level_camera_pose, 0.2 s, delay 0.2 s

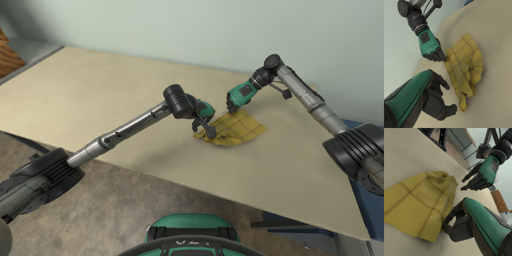R 177 459 422, -13 97 20, -83 0 -56, 0, tips 13 40 123, 17 53 123, 7 45 62, -10 43 56, -22 42 51. L 35 431 322, -10 99 9, -74 -1 -67, 24, tips 15 -19 125, 15 -74 125, 6 -43 74, -10 -40 66, -21 -39 60. Base. Head 0 45. Camera 1254, 0 81 58, 100 0 0
R544615355487597520417500444000t500500500i500500500m500500500r500500500l500500500 L509608331490599509426499433024t500500500i500500500m500500500r500500500l500500500 B500500500 E500500

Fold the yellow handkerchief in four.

Rt504520491i504483492m500499501l501499501 L508608330492600506440500420016t501496500i500504500m500499500r500500499
